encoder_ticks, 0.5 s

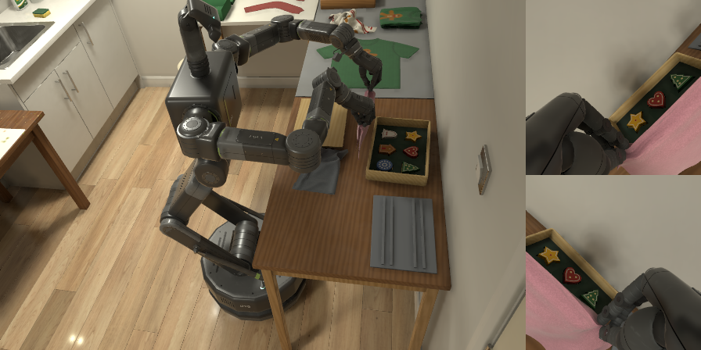R joints 90 13 -87 97 47 -85 81, 513 43 234, 9 1 -100, 99 6 9, 0, tips 16 37 125, 26 48 125, 7 50 125, -10 43 56, -22 42 51. L joints 75 57 -67 101 68 -61 23, 546 250 233, 9 -4 -100, -93 36 -9, 0, tips 16 -41 124, 25 -49 125, 6 -42 122, -10 -43 56, -22 -42 51. Torso joints 329. Base. Camera 455 -1146 1232, -19 67 -72, 98 13 -14
3068,2197,1061,3147,2588,1076,2964,0,16,37,125,26,48,125,7,50,125,-10,43,56,-22,42,51,2900,2700,1287,3198,2818,1351,2311,0,16,-41,124,25,-49,125,6,-42,122,-10,-43,56,-22,-42,51,329,0,0,2048

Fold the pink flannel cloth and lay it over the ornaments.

3069,2199,1060,3149,2589,1073,2963,0,17,64,115,20,37,120,5,40,120,-11,42,56,-21,41,52,2900,2701,1287,3198,2818,1351,2310,1,17,-63,115,20,-37,120,5,-37,119,-10,-43,56,-21,-41,52,329,1,0,2048
